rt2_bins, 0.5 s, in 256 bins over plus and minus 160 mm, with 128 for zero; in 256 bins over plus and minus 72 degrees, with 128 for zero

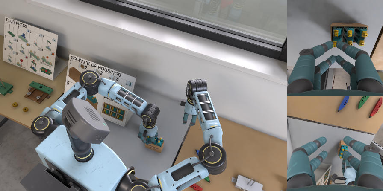R 524 -203 250, 0 0 -100, -94 -34 0, 34, tips 18 -25 131, 19 25 131, -19 26 131, -19 -26 131. L 394 -57 105, -1 3 -100, 17 -99 -3, 3, tips 19 9 131, 19 -10 131, -19 -4 131, -19 7 130. Base. Camera -215 -414 1290, 54 34 -77, 56 -83 2

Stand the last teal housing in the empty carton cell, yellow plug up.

0 128 128 128 128 128 128 177 128 128 128 128 128 128 128 128 128 128 128 128 128 128 126 128 128 128 255 128 129 129 128 126 129 128 126 129 128 130 129 128 128 128
